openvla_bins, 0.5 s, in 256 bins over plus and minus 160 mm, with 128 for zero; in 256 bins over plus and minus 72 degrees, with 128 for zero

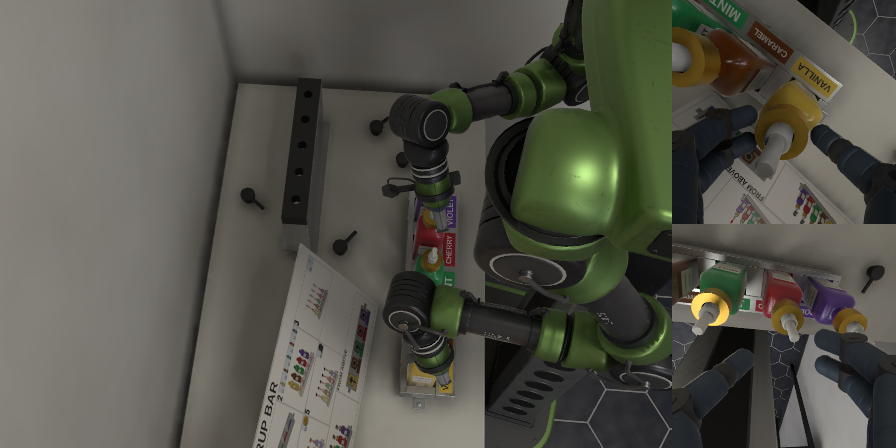R 180 -35 1407, 16 28 95, -19 -93 31, 47, tips 0 -32 145, 12 32 147, -12 32 147. L 164 229 1383, 9 22 97, 45 86 -23, 41, tips 0 30 145, 12 -29 147, -12 -28 146. Base. Camera 1548, -1 -41 -91

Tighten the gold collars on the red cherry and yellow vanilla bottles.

130 145 175 133 120 92 95 128 128 128 128 128 128 128 128 128 128 128 128 128 128 128 84 128 128 128 128 128 128 128 128 128 128 128 128
